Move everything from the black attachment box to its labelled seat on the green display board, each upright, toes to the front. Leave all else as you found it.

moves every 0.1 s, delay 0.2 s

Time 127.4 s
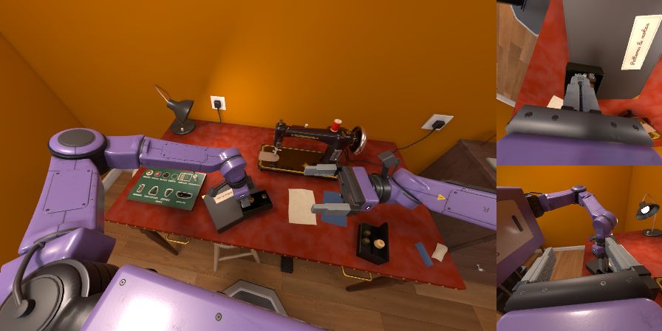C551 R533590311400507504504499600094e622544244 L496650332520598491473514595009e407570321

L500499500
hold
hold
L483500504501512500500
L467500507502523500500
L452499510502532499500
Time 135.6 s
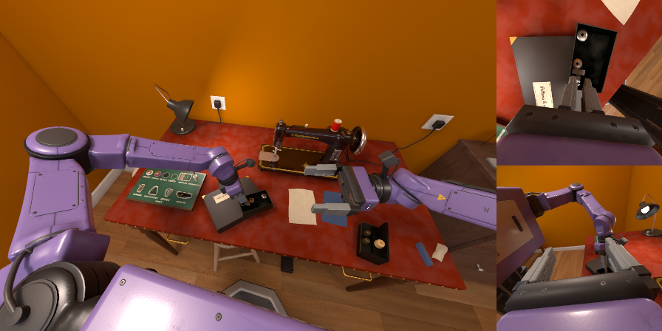C551 R533589311400507504504499600094e622544244 L493652337531595495529485405015e402567318

L502507500
L502507500
L502507499
L502507499
L502507499
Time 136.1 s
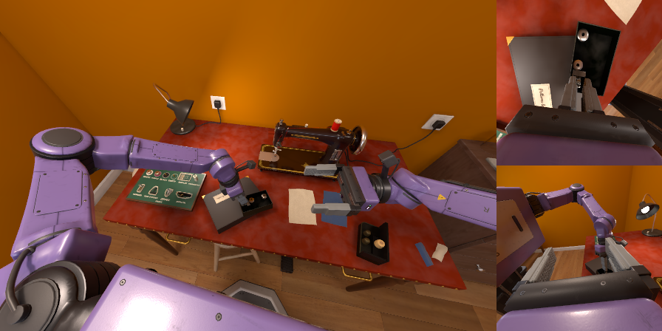C551 R533589311400507504504499600094e622544244 L494655337531595495529485405015e403568318

L502507500
L502506500
L502506500
L503506499
L502506499
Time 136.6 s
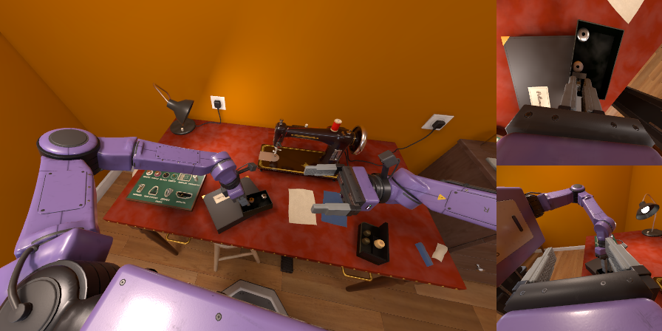C551 R533589311400507504504499600094e622544244 L494658337531595495529485405015e404569319

hold
hold
hold
hold
L500500500500500500486
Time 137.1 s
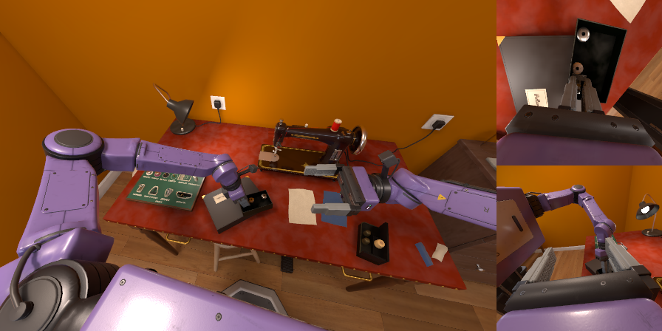C551 R533589311400507504504499600094e622544244 L495659337531595495529485405015e405570320

hold
L500500500
hold
L500498500
L500494501
L499487502
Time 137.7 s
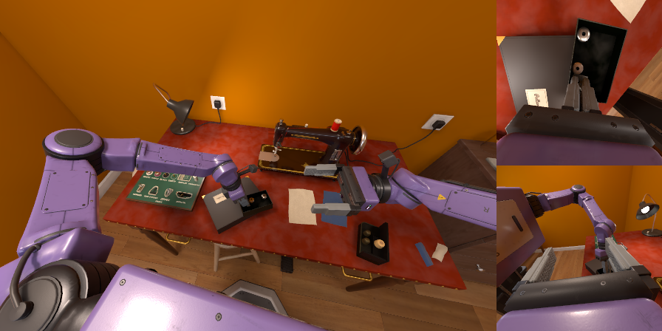C551 R533589311400507504504499600094e622544244 L495659337531595495529485405008e405570320

L499479503
L499476503
L499479502
L499485502
L499491501
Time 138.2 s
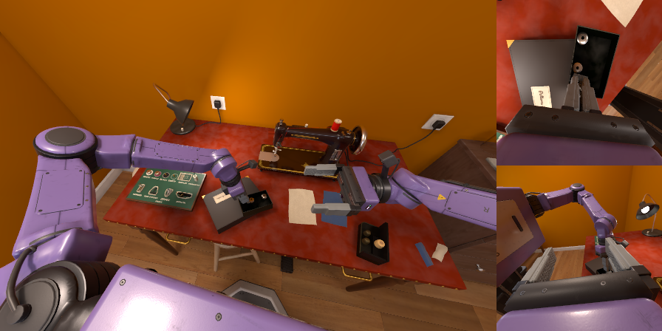C551 R533589311400507504504499600094e622544244 L494652338531595495529486405008e403567319

hold
hold
L500499500
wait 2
L491500502499488501500
L481500505498477501500
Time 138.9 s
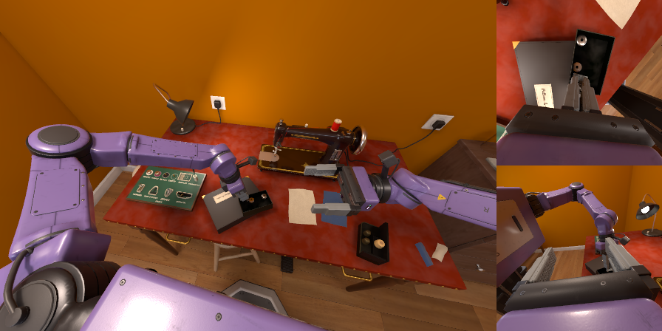C551 R533589311400507504504499600094e622544244 L494650338531595495529485405008e403566318

L472500507498467502500
L469500508497463502500
L468500508497461502500
L468500508497461502500
L468500508497461502500
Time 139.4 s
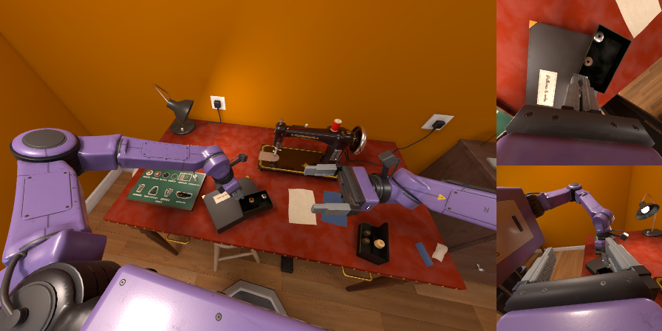C551 R534589311400507504504499600094e622544244 L487650340530595503559484421008e396566313

L468500508497461502500
L467500508497461502500
L467500507497461502500
L467500507497461502500
L467500507497461502500
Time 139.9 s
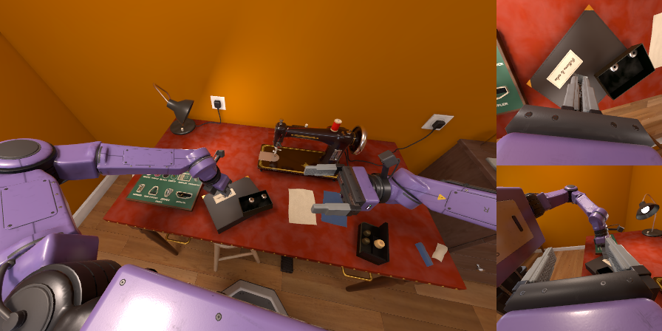C551 R533589311400507504504499600094e622544244 L474650343524596513591483461008e388567306

L467500507497461502500
L466500507497460502500
L466500506497460502500
L466501506496461503500
L467501505496461503500
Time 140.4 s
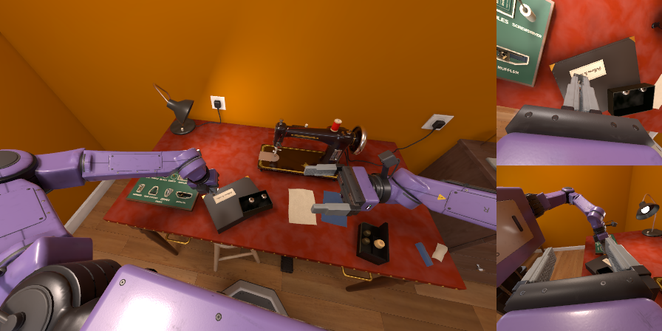C551 R533589311400507504504499600094e622544244 L460650346512597519597485518008e383568301

L467500506496461503500
L467500505497461502500
L467500505497461502500
L467500505497461502500
L467500505497461502500
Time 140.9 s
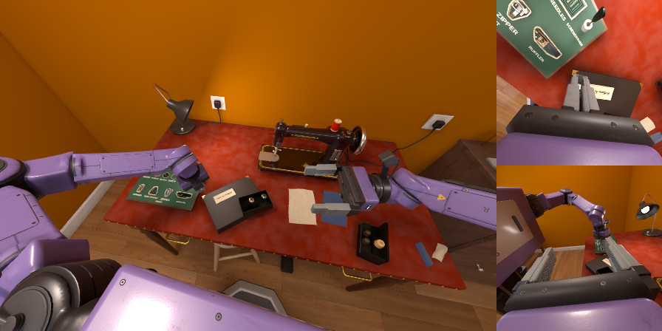C551 R533590311400507504504499600094e622544244 L447650348499599517575489565008e380569297

L467500505497461502500
L467500504497461502500
L467500504497461502500
L467500504496461503500
L468500504496461503500
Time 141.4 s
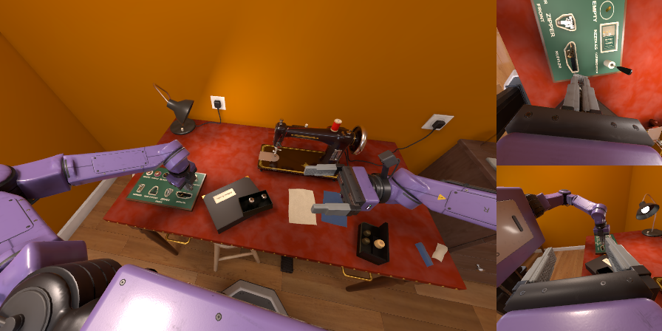C551 R533590311400507504504499600094e622544244 L436650350491599511537493593008e378570294

L468500504496461502500
L468500503497461502500
L468499503497461502500
L469499503497461502500
L469499503497461502500
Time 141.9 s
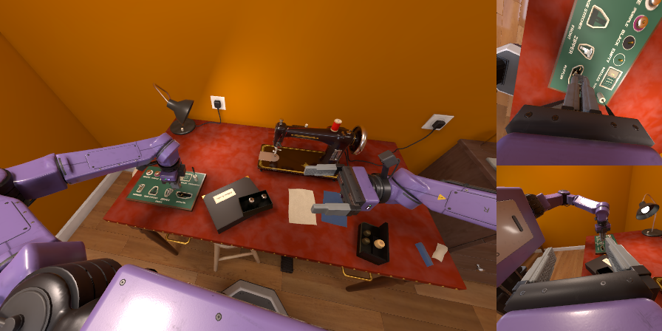C551 R533590311400507504504499600094e622544244 L423650351485599499486498599008e377570293

L470500504497461502500
L470500504497461502500
L470500504497461502500
L470499504497461502500
L470499504496461502500
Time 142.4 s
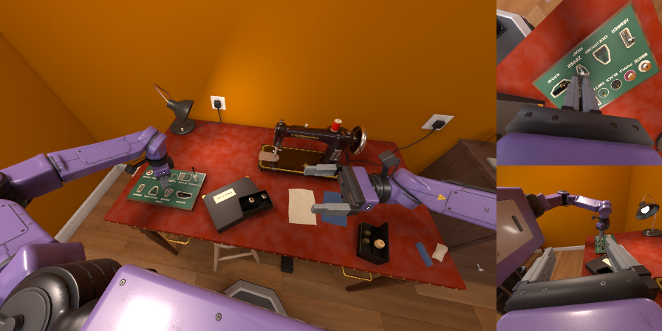C551 R533589311400507504504499600094e622544244 L411650353486598488438501579008e376571292

L470500504496461502500
L470502504497462502500
L472506504497463502500
Re500500500 L477518503498470502500e502507504
L484530502498479502500
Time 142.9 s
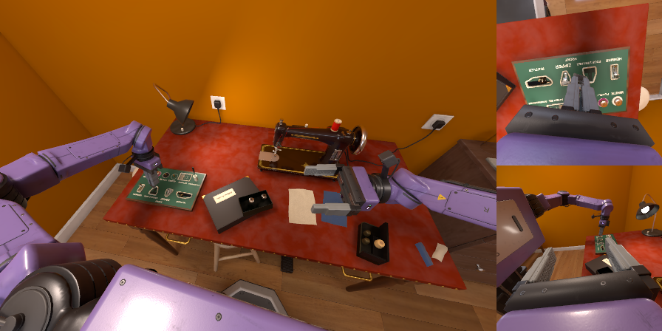C551 R533590311400507504504499600094e622544244 L400650354493597477407502537008e376571292

L491534501499488501500
L496530501
L499520501
L500511500
L500505500
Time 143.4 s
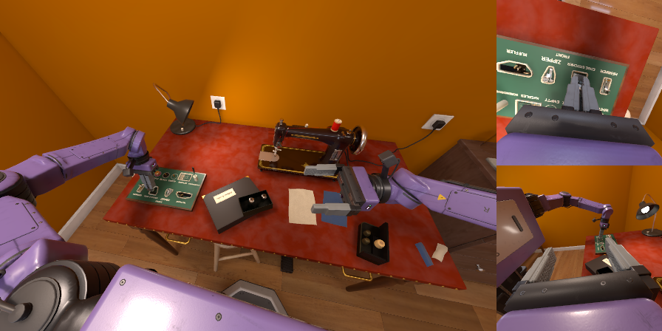C551 R533589311400507504504499600094e622544244 L394661355497596474401501514008e378574295

hold
hold
hold
hold
L501501500500499500500
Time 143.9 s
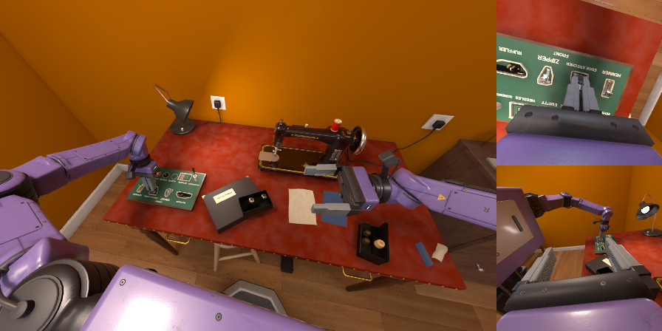C551 R533589311400507504504499600094e622544244 L394663355498597474401501514008e379574295

L501502500500498499500
L501504500
L501505500
L500506500500499500500
L500505500
L500504500
hold
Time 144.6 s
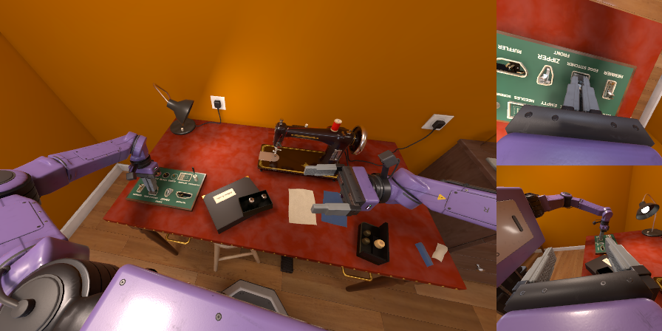C551 R533589311400507504504499600094e622544244 L395665355499597474401502511008e379575296

hold
hold
hold
L500500500500500500528
hold
hold
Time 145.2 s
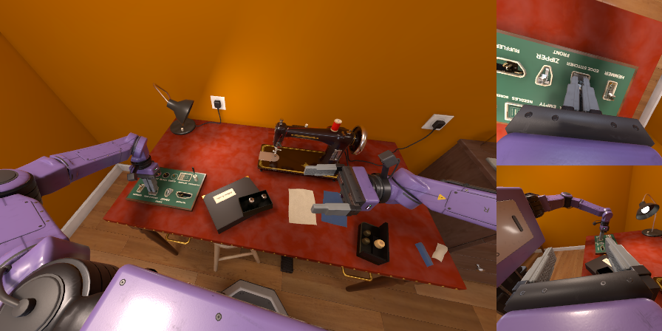C551 R533589311400507504504499600094e622544244 L395665355499597474401502511008e379575296

hold
L500493500
L500483500
L501471500
L502464499500501500500
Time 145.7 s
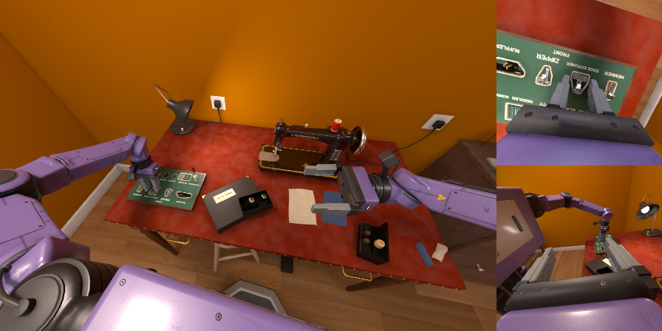C551 R533589311400507504504499600094e622544244 L395664355499597474401502511036e379574296

L509462498500507498500
L521464496500516497500
L534471495501525495500
L544481494501532494500
L549490493501536493500
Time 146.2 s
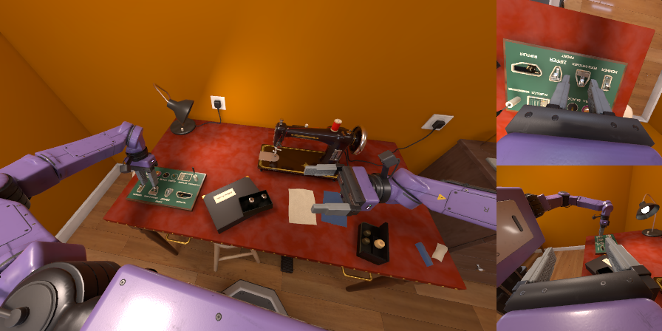C551 R533589311400507504504499600094e622544244 L400650355498597475403504524036e377572292

L551496493501538492500
L552499492501539492500
L552500492501539491500
L552500492501539492500
L553500492501539492500
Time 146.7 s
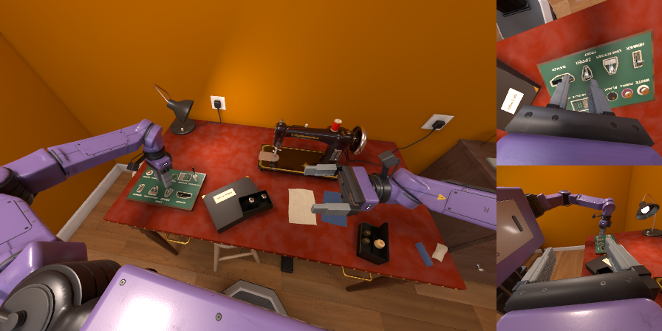C551 R533589311400507504504499600094e622544244 L419648352496598478427512567036e379570295

L553500493502539492500
L553500493502538491500
L553500493502538491500
L553500492501538491500e519499521
L553500492501539492500e521499522
